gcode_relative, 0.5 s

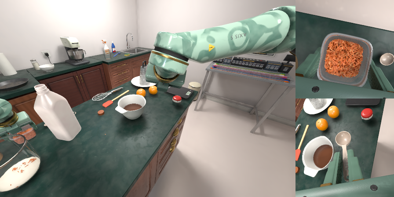R 482 -207 341, 66 -29 -69, -51 -85 -13, 12. L 683 448 89, 31 20 -93, 52 -86 -1, 76. Base. Head -19 34. Camera 150 -29 531, 78 -27 -56, -33 -94 0

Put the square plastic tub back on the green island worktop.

T1 G91 G1 X0.0 Y0.0 Z0.0 A0.0 B0.0 C0.0 S8.8
T2 G91 G1 X0.3 Y-0.2 Z-3.1 A0.0 B0.0 C0.0 S108.1
